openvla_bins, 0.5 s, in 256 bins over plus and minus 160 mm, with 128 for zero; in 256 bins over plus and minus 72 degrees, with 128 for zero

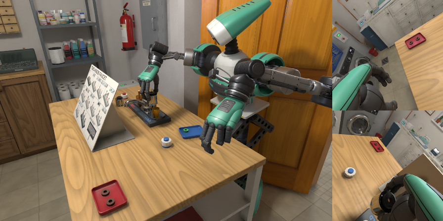R -67 -67 971, 4 91 41, -56 36 -75, 42, tips 15 18 124, 24 76 125, 7 75 125, -10 42 57, -22 41 51. L 139 95 600, 3 90 43, 75 -30 59, 40, tips 14 -19 124, 24 -74 125, 7 -74 125, -10 -40 66, -21 -39 59. Base. Camera 519, -3 -90 -43

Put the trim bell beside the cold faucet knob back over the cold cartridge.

135 85 158 128 131 130 73 128 128 128 128 128 128 128 128 128 127 129 127 128 128 128 128 128 128 128 128 128 107 128 128 128 128 128 128 128 128 128 128 128 128 128 128 128 128 128 128
